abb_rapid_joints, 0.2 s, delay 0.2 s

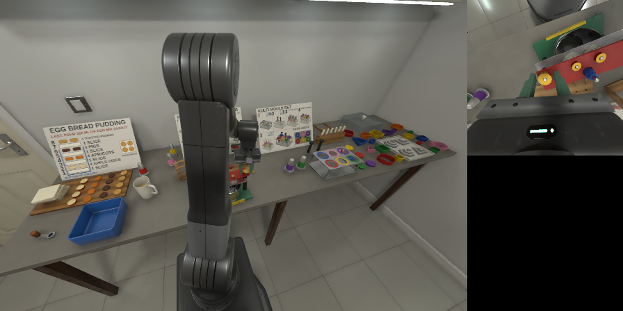R joints 24 24 102 0 54 167, 396 -218 150, 0 0 -100, 19 98 0, 37. Torso joints 474. Base. Camera -87 -24 685, 74 -20 -65, -27 -96 0
MoveAbsJ [23.6,24.5,101.7,0.1,53.8,167.2], vmax, fine, tool0;
g_MoveTo 36.8;
Set_torso [474.4];
Set_base [0.0,0.0,0.0];

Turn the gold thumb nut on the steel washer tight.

MoveAbsJ [23.8,24.7,101.6,0.1,53.8,132.2], vmax, fine, tool0;
Set_base [0.0,0.1,0.0];
